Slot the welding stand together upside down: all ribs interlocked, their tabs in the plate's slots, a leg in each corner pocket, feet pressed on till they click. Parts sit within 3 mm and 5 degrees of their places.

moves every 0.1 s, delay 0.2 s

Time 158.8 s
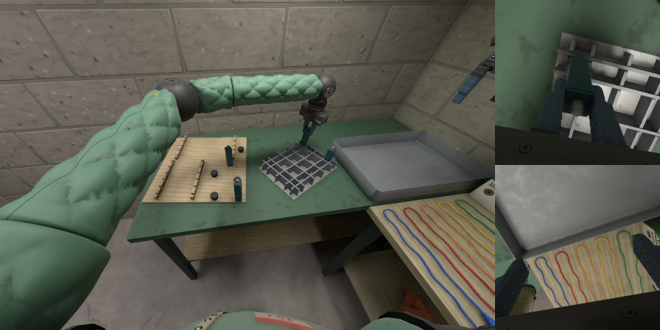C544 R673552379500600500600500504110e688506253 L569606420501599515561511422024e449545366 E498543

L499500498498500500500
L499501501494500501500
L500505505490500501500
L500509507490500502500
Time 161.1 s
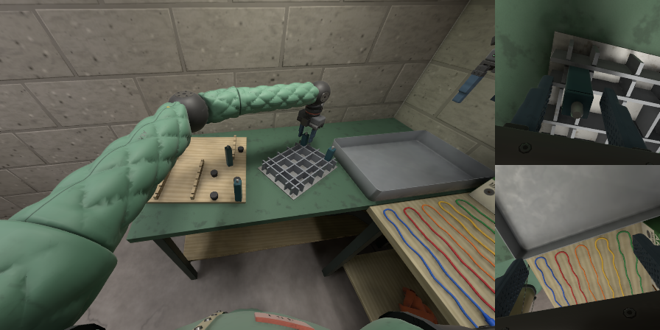C544 R673552379500600500600500504110e688506253 L569617422499600500561501421050e455554366 E498543

L498470499e509488499
L496469498e507490499
L491474496e501493500
L484480494e491494500
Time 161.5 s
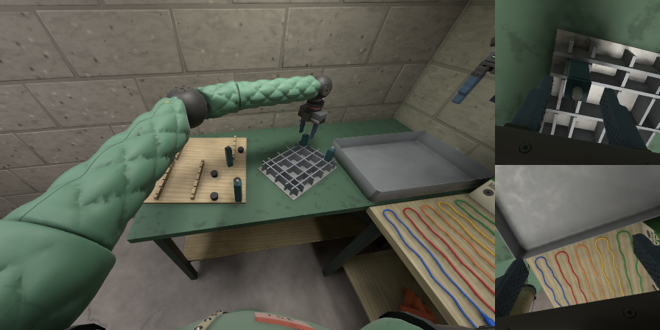C544 R673553379500600500600500504110e688506253 L569608422499600501561501421050e454548366 E498543

L477483493500501499500e485495502
L471486491e478499502
L465486490500501500500e471496501
L458493486500502500500e466501501
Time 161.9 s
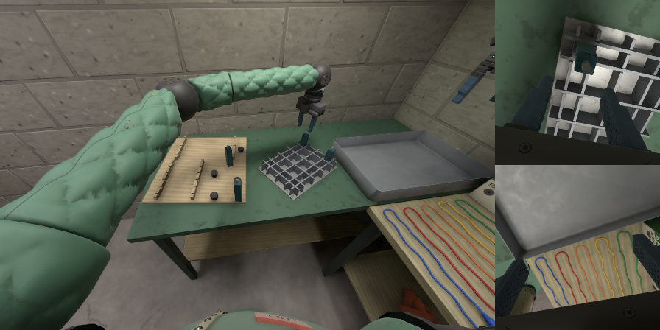C544 R673553379500600500600500504110e688505253 L562600420500600501560500420050e444544366 E498544

L453494485e459501499
L448494484499502500500
L445496483499502500500
L445499482499503500500
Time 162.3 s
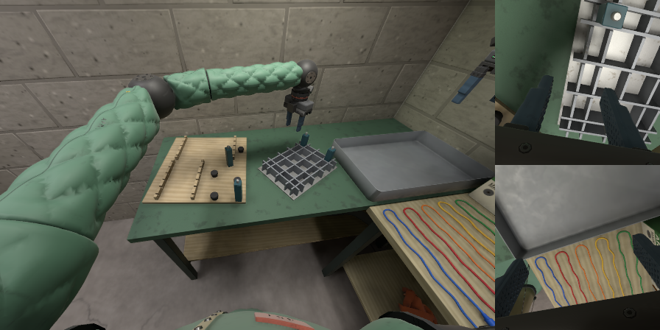C544 R673552379500600500600500504110e688506253 L548597415500600501559501419050e430543366 E498543

L443500482499503500500e452503491
L443501483499503501500
L444501483500502501500
L445503483500502500500
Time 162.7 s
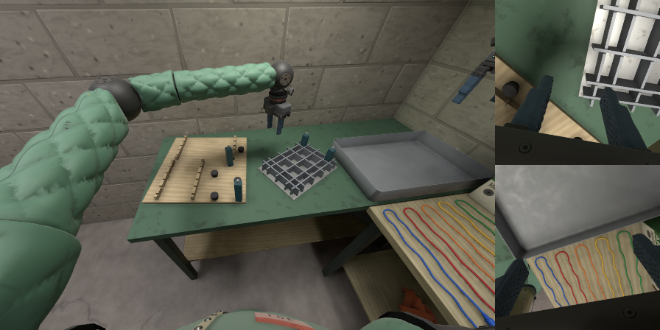C544 R673552379500600500600500504110e689506253 L526597408500600500556500417050e407544362 E498543

L444503483499503500500e453505482
L447503483
L450502484499502500500
L457503486
